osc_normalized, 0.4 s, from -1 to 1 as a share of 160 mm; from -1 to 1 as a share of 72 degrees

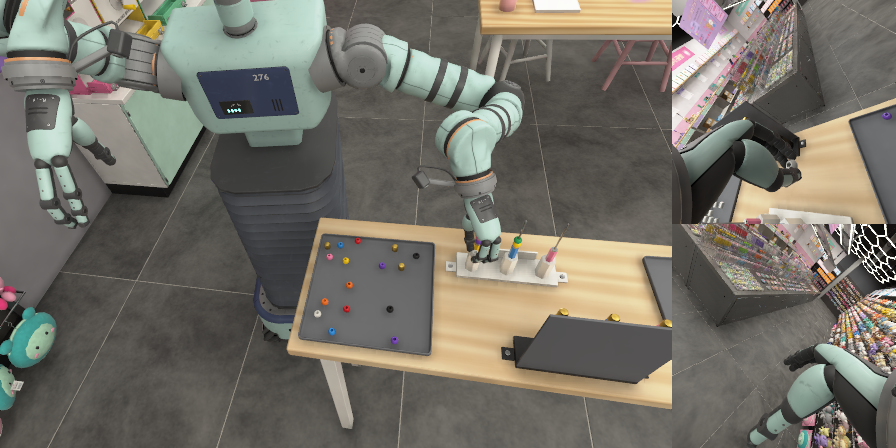R 527 -84 1250, 0 0 -100, 100 0 0, 81, tips 13 -10 103, 18 89 104, 3 90 105. L 443 425 963, 0 0 -100, -91 -41 0, 9, tips 13 -27 105, 20 -49 105, 6 -49 105. Base. Camera 866 248 1592, -62 -9 -78, -3 100 -9

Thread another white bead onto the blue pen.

[0.000, 0.000, 0.000, 0.000, 0.000, 0.000, -1.00, 0.000, 0.000, 0.000, 0.000, 0.000, 0.000, 0.000, 0.000, 0.000, -0.244, 0.414, 0.282, 0.000, 0.000, -0.083, 0.84, 0.000, 0.000, 0.000, 0.000, 0.000, 0.000, 0.000, 0.000, 0.000, 0.000, 0.000, 0.000]
